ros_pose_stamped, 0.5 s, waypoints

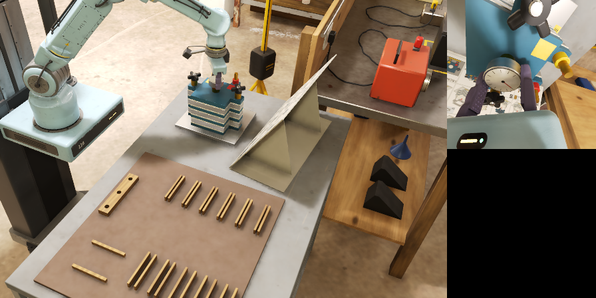R 529 265 181, 0 0 -100, -59 81 0, 48. Base. Camera 1027 -869 962, -28 69 -66, 91 40 4
pose: {position: {x: 0.5286, y: 0.2648, z: 0.1814}, orientation: {x: 0.309, y: -0.951, z: -0.002, w: 0.001}}
gripper: {position: 0.0481}
base: {forward: 0.0000, left: 0.0000, turn_left: 0.000}

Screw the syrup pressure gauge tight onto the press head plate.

pose: {position: {x: 0.5553, y: 0.2637, z: 0.1803}, orientation: {x: -0.257, y: -0.966, z: -0.002, w: 0.000}}
gripper: {position: 0.0397}
